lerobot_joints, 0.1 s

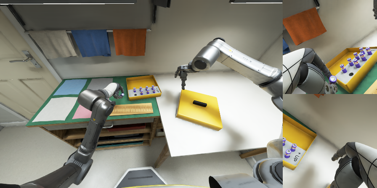R joints 53 70 -36 109 -118 79 -134, 612 -284 177, 0 0 -100, 100 0 0, 74, tips 9 -10 133, 17 112 134, 7 47 80, -11 44 71. L joints 17 11 -22 135 10 -83 22, 575 95 118, 34 -28 -90, -87 27 -41, 4, tips 16 -37 134, 17 -66 135, 7 -49 68, -11 -46 60. Torso joints 663. Base. Head -4 45. Camera 136 -6 563, 70 -4 -71, -6 -100 0
{"right_j1.pos": 52.9, "right_j2.pos": 70.4, "right_j3.pos": -35.9, "right_j4.pos": 109.2, "right_j5.pos": -118.0, "right_j6.pos": 79.3, "right_j7.pos": -134.2, "right_grip.pos": 71, "right_thumb_x.pos": 8.7, "right_thumb_y.pos": -10.1, "right_thumb_z.pos": 133.0, "right_index_x.pos": 16.6, "right_index_y.pos": 112.3, "right_index_z.pos": 133.9, "right_middle_x.pos": 6.6, "right_middle_y.pos": 47.2, "right_middle_z.pos": 80.5, "right_ring_x.pos": -10.8, "right_ring_y.pos": 43.7, "right_ring_z.pos": 71.4, "left_j1.pos": 17.2, "left_j2.pos": 10.8, "left_j3.pos": -21.6, "left_j4.pos": 134.7, "left_j5.pos": 9.7, "left_j6.pos": -82.9, "left_j7.pos": 22.4, "left_grip.pos": 4, "left_thumb_x.pos": 16.2, "left_thumb_y.pos": -36.5, "left_thumb_z.pos": 134.2, "left_index_x.pos": 16.7, "left_index_y.pos": -65.6, "left_index_z.pos": 135.2, "left_middle_x.pos": 7.2, "left_middle_y.pos": -48.8, "left_middle_z.pos": 67.7, "left_ring_x.pos": -10.9, "left_ring_y.pos": -46.3, "left_ring_z.pos": 60.3, "t1.pos": 662.7, "forward.pos": 0.0, "left.pos": 0.0, "turn_left.pos": 0.0, "pan.pos": -3.7, "tilt.pos": 45.3}

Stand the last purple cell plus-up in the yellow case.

{"right_j1.pos": 52.9, "right_j2.pos": 70.4, "right_j3.pos": -35.9, "right_j4.pos": 109.2, "right_j5.pos": -118.0, "right_j6.pos": 79.2, "right_j7.pos": -134.2, "right_grip.pos": 71, "right_thumb_x.pos": 8.8, "right_thumb_y.pos": -9.9, "right_thumb_z.pos": 133.1, "right_index_x.pos": 16.6, "right_index_y.pos": 112.3, "right_index_z.pos": 133.8, "right_middle_x.pos": 6.2, "right_middle_y.pos": 46.9, "right_middle_z.pos": 80.6, "right_ring_x.pos": -10.9, "right_ring_y.pos": 43.3, "right_ring_z.pos": 71.8, "left_j1.pos": 18.8, "left_j2.pos": 9.7, "left_j3.pos": -23.0, "left_j4.pos": 132.4, "left_j5.pos": 6.3, "left_j6.pos": -83.6, "left_j7.pos": 32.1, "left_grip.pos": 0, "left_thumb_x.pos": 17.1, "left_thumb_y.pos": -51.1, "left_thumb_z.pos": 129.4, "left_index_x.pos": 18.6, "left_index_y.pos": -51.3, "left_index_z.pos": 130.4, "left_middle_x.pos": 7.2, "left_middle_y.pos": -48.8, "left_middle_z.pos": 67.6, "left_ring_x.pos": -10.8, "left_ring_y.pos": -45.8, "left_ring_z.pos": 60.4, "t1.pos": 663.0, "forward.pos": 0.0, "left.pos": 0.0, "turn_left.pos": 0.0, "pan.pos": -3.7, "tilt.pos": 45.3}
